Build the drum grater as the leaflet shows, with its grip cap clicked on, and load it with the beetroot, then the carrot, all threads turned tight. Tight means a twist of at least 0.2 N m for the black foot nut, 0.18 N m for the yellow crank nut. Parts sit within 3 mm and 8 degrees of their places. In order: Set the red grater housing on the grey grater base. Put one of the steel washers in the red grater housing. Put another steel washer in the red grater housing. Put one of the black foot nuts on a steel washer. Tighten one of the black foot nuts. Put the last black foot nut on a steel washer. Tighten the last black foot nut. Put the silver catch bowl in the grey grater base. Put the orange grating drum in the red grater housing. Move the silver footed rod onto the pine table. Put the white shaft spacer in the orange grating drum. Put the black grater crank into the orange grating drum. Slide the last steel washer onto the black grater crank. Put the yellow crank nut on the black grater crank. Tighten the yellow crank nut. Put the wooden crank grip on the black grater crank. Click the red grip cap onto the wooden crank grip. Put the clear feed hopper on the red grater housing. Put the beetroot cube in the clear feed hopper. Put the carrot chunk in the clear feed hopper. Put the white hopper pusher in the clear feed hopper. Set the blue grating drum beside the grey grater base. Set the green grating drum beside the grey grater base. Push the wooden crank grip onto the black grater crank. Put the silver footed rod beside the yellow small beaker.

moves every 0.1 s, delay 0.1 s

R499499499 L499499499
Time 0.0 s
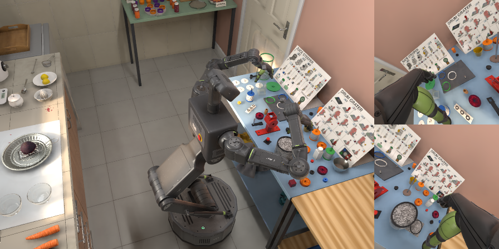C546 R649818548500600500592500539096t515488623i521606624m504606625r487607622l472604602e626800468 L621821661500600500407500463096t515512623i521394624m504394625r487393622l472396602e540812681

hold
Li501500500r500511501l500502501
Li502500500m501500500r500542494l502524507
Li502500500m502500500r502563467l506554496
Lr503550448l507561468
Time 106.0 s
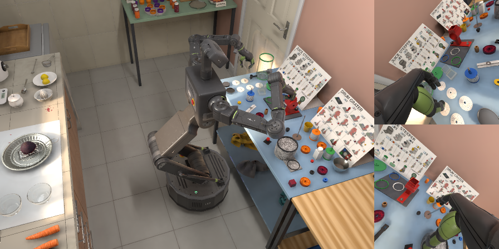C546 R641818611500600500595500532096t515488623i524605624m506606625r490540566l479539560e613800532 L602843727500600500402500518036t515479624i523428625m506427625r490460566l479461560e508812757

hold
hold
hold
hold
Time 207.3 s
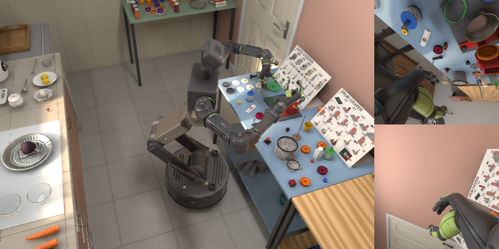C546 R646774595512448585599500486030t515524624i523570625m506569625r490540565l479539559e564798506 L632829658529503404549414513061t515491624i524416625m506415625r490460566l478461560e569817751

R526510505507518502500t500499500i501500500m500501500r500500501l500500501 L466466486
R524515503505519503500i500501500 L478479491
R522518502503519504500m500502501
R519521502501519505500
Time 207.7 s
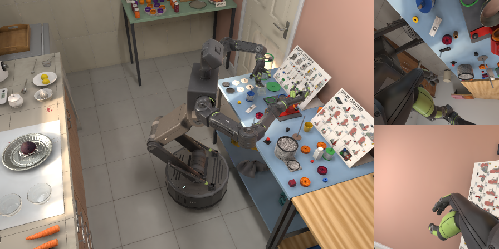C546 R658780597536443574592506460031t515524624i524570625m506570625r490540566l479539560e575797514 L622820654529503404549414513061t515491624i524416625m506415625r490460566l478461560e566814752

R515522502500519506500 L500499500
R512524501499518506500e518499520
R510525501498518506500
R507525501497517507500
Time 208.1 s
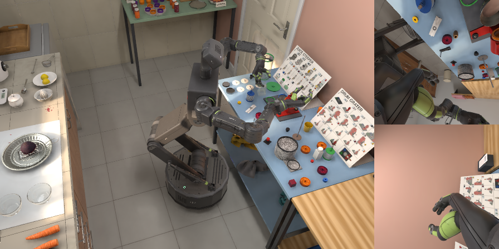C546 R665791597559448562577512437032t515523624i524571625m506570625r490540566l479539560e583797523 L622820655529502404549414513061t515491624i524416625m506415625r490460566l478461560e566814752

R505526501496517508500
R502526500495516508500
R500527500494516508500
R498527500493515509500
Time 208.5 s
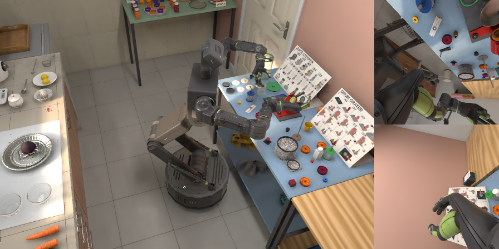C546 R668804598578461548557514419032t515523624i524571625m506570625r490540566l479539560e589800531 L622820655529502404549414513061t515491624i524416625m506415625r490460566l478461560e566814752

R496527500493515509500
R494527500493514509500
R492527501492514510500
R490526501492514511500
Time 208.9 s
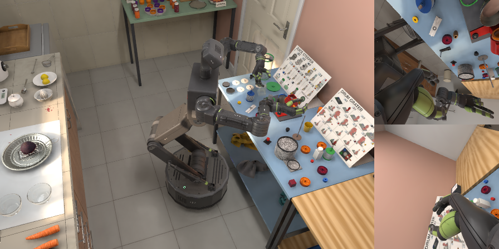C546 R666816597591478534537511408032t515523624i524571625m506570625r490540566l479539560e593804539 L622820655529502404549414513061t515491624i524416625m506415625r490460566l478461560e566814752

R489527501491513511500
R491532501491512510500
R494539501492512509500
R500545501495509507500
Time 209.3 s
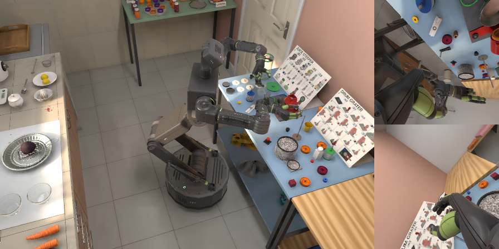C546 R663832597598496517518502402032t515523624i524571625m506570625r490540566l479539560e596810547 L622820655529502404549414513061t515491624i524416625m506415625r490460566l478461560e566814752

R507550501497505504500
R511551500
R512548501
R507529500
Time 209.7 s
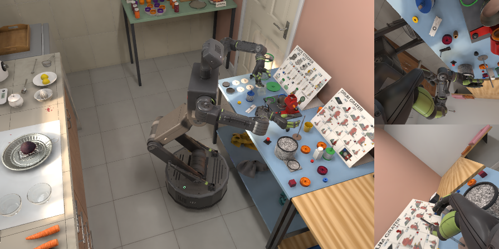C546 R668854598599499513513500401032t515523624i524571625m506570625r490540566l479539560e597823555 L623820655529502404549414513061t515491624i524416625m506415625r490460566l478461560e567814752

R501509500500500501500
R499499499
R499498499 L498499499
hold
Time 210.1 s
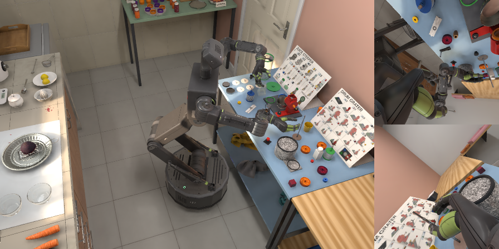C546 R669856598599500513513500401032t515523624i524571625m506570625r490540566l479539560e597824556 L622820655529502404549414513061t515491624i524416625m506415625r490460566l478461560e566814752

hold
hold
R500499498 L499499498
hold
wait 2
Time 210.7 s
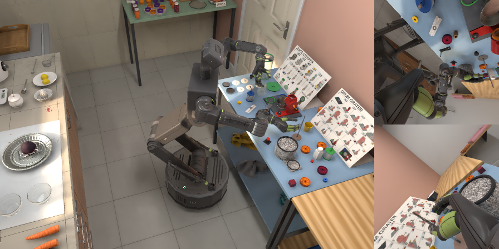C546 R669856598599500513513500401032t515523624i524571625m506570625r490540566l479539560e597824556 L622820654529502404549414513061t515491624i524416625m506415625r490460566l478461560e567814752

R506498502t500505500i500496500m500495500
R512497504
R514498504500499500500i500496500m500495500
R513498502t500500501i500501500m500499500
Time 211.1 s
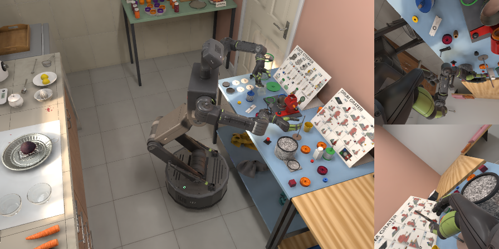C546 R673856599599500513513500401023t515528624i524567625m506565625r490540566l479539560e597824558 L622820654529502404549414513061t515491624i524416625m506415625r490460566l478461560e567814752

R512498501t500507498i500497499m500496498r500500499l500500499
R510499500t500501500i500498500m500499500
R505499500t501508498i500496500m500496499
Rt501514496i499494499m499493498r500500497l501500497
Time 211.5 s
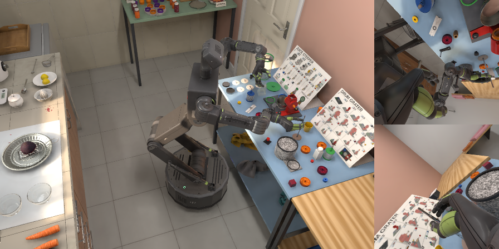C546 R678856600599500514514500401017t515532624i524564625m506563625r490540565l478539559e598825560 L622820654529502404549414513061t515491624i524416625m506415625r490460566l478461560e567814752

Rt500498501i500500501m500502501r500500501l501500501
Rt499493502i500502501m500504501
Ri501498501m500503501
Ri500495500
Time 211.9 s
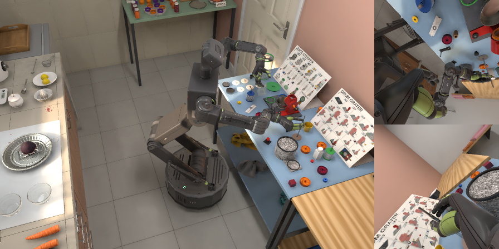C546 R678856600599500514514500401018t515530624i524563626m506563625r490540566l479539560e598824560 L622820654529502404549414513061t515491624i524416625m506415625r490460566l478461560e567814752

R498499500t500499500i500494500m500500501
Ri500494500m500501500
R498499500i500494500
Ri500494500
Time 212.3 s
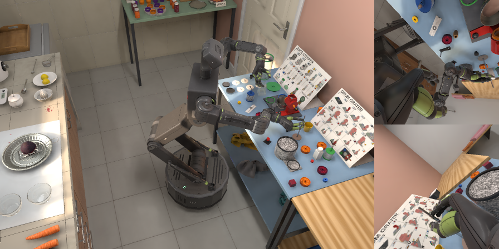C546 R678856600599500514514500401015t515530624i524556626m506564625r490540566l479539560e598824560 L622820654529502404549414513061t515491624i524416625m506415625r490460566l478461560e567814752

Rt501504499i499498498m500497499r500500499l500500499
Rt501508498i499497498m500495499r500500497l500500498
Rt501512497i499497497m500494498l500500497
Rt501509498r500500497
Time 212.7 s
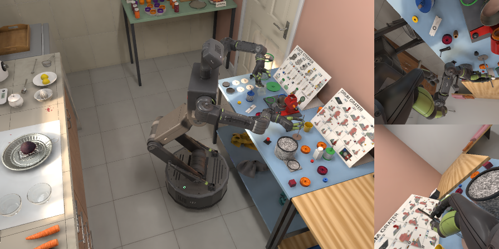C546 R678856600599500514514500401006t515535623i523554625m506559624r490540564l479539558e598824560 L622820654529502404549414513061t515491624i524416625m506415625r490460566l478461560e567814752

Ri499495498r500500497l501500497
Rt500505499i499494498m500499500r500500497
Ri499493498m500499500r500500497l501501498
Rt500506498r500500497l500500498
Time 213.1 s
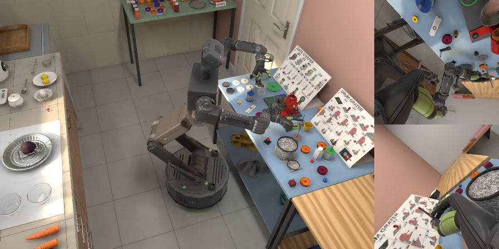C546 R678856600599500514514500401004t515536623i524554625m506557623r490540561l479540555e598824560 L622820654529502404549414513061t515491624i524416625m506415625r490460566l478461560e567814752

Ri498493498m500498500l500500498
Rt501507498r500501497l500500498
Rl500501498
Rt501508498i499492498
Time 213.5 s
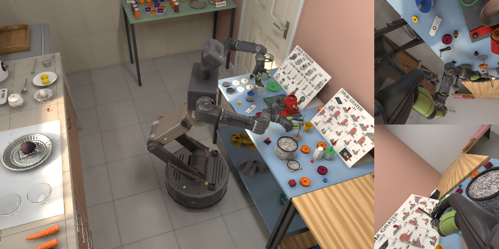C546 R678856600599500514514500401004t515536623i523553625m506556623r491541557l479540552e598824560 L622820654529502404549414513061t515491624i524416625m506415625r490460566l478461560e567814752

R499495499r499501499l500501499
R499492499
R499489499t501509498i498492497m500498500r499501499l500501499
R499489499
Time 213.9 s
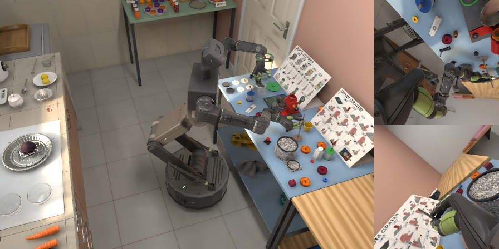C546 R678854600599500514514500401003t514536624i524552626m506556624r490541556l478541551e598823560 L622820654529502404549414513061t515491624i524416625m506415625r490460566l478461560e567814752

R498492499500500499500
Rt503510497m500496498r500502500
R499498499
hold
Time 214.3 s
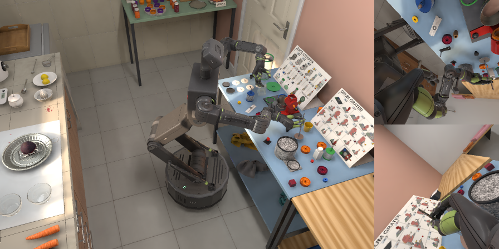C546 R677852600599500514514500401003t514535624i524552626m506555624r490543556l478542551e598822559 L622820654529502404549414513061t515491624i524416625m506415625r490460566l478461560e567814752

R499496500t503510497i498492497m500498499
R499484499
R499470498
R499462492500501500500
